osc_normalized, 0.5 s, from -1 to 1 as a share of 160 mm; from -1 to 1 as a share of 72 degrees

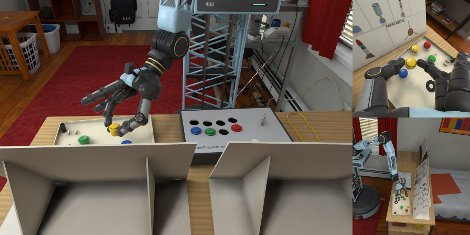R 755 -340 98, 59 -52 -62, -60 -79 9, 29, tips 0 -28 176, 30 115 165, 0 24 178, -30 114 166. Camera 1319 -153 537, -81 -3 -59, -4 100 0

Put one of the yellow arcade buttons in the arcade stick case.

[-0.106, 0.725, 0.142, 0.000, -0.001, 0.082, 0.81, 0.000, 0.000, 0.000, 0.000, 0.015, -0.014, 0.000, 0.000, 0.000, 0.000, 0.000, 0.000]
